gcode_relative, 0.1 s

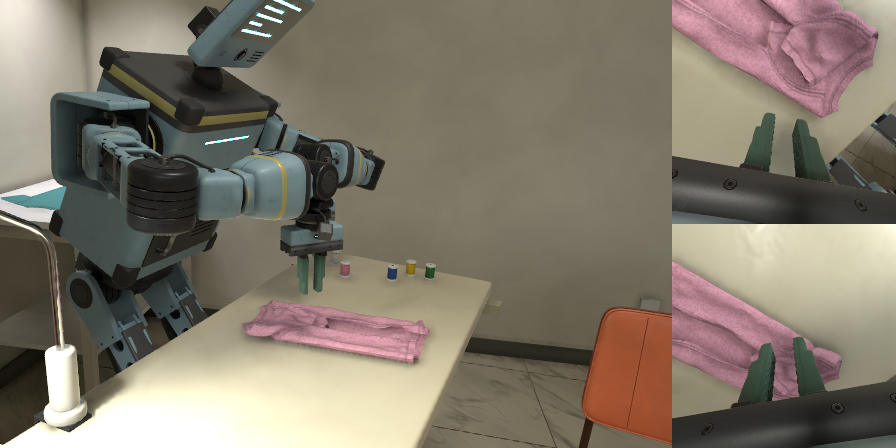R 447 -143 900, 2 -1 -100, -60 -80 -1, 20. L 353 39 903, 7 -15 -99, -88 -48 1, 20. Base. Camera 857 -1044 1303, -36 89 -27, 92 39 5

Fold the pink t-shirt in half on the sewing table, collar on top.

T1 G91 G1 X-7.8 Y-5.6 Z0.0 A0.3 B0.2 C-1.0 S20.3
T2 G91 G1 X-1.5 Y1.7 Z-0.1 A0.1 B-0.4 C-0.8 S19.9
